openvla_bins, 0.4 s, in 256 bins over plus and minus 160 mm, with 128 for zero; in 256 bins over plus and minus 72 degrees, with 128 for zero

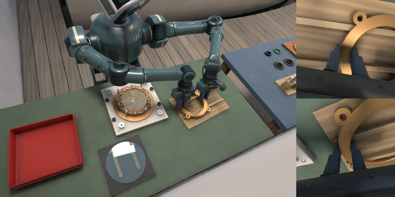R 174 39 917, -1 73 68, 92 -27 29, 22. L 310 0 962, 0 73 68, -91 28 -30, 22. Base. Camera 1652, 11 -53 -84

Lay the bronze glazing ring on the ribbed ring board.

127 128 125 127 127 129 26 130 127 127 128 128 127 25 128 128 128
